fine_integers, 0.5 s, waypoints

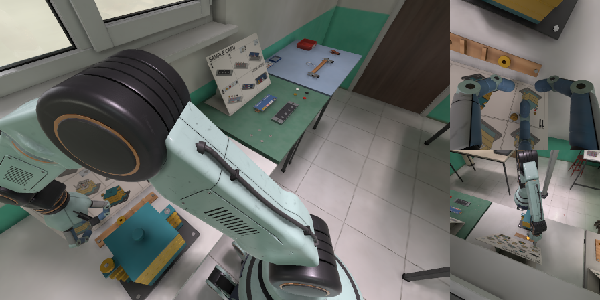R 441 259 80, 0 0 -100, 18 98 0, 37, tips 0 -27 132, 23 13 132, -23 13 133. Base. Camera 27 151 631, 41 -50 -77, -77 -63 0
44081,25933,7969,-2889,-31264,19,3704,0,-2687,13223,2265,1290,13203,-2320,1307,13264,0,0,0

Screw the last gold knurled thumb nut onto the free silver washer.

42899,21298,4598,12077,-28984,-21,3698,0,-2636,13173,2275,1292,13209,-2297,1313,13234,0,6,0
